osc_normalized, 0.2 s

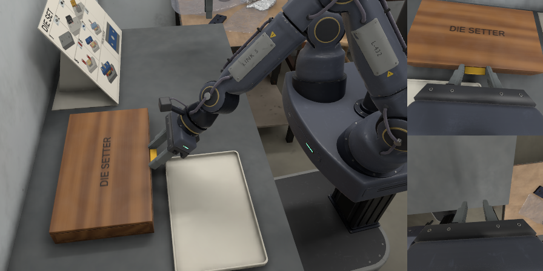R 317 -493 121, 0 0 -100, -15 -99 0, 36. L 594 42 54, 68 -8 -73, -12 -99 0, 50. Base. Camera 628 638 725, -18 -67 -72, -97 25 1

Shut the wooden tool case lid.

[-0.002, 0.001, 0.001, 0.000, 0.000, 0.000, 0.34, 0.000, 0.000, 0.000, 0.000, 0.000, 0.000, -0.20, 0.000, 0.000, 0.000]
